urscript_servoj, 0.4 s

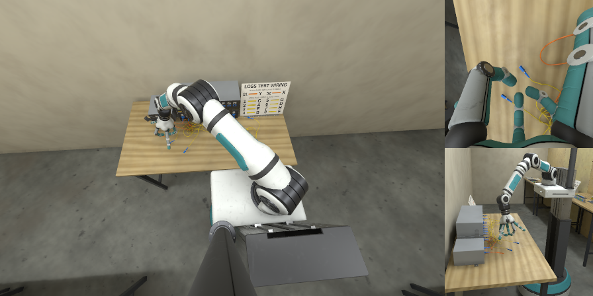R joints -42 65 69 -155 -46 -98, 505 509 116, -16 26 -95, 51 -80 -31, 24, tips 0 -20 132, 113 -37 129, 12 16 133, -11 16 133, -111 -36 131. Torso joints 867. Base. Camera 3 185 950, 41 -3 -91, -8 -100 0
servoj([-0.7382, 1.1310, 1.2043, -2.7031, -0.7970, -1.7117])
rq_move(217)
set_thumb([0.000, -0.020, 0.132])
set_index([0.113, -0.037, 0.129])
set_middle([0.012, 0.016, 0.133])
set_ring([-0.011, 0.016, 0.133])
set_little([-0.111, -0.036, 0.131])
set_torso([0.867])
set_base([0.000, 0.000, 0.0000])

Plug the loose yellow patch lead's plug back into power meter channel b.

servoj([-0.7316, 1.2783, 1.1055, -2.6845, -0.7612, -1.7530])
set_index([0.113, -0.036, 0.130])
set_little([-0.113, -0.037, 0.128])
set_base([0.000, 0.000, 0.0002])
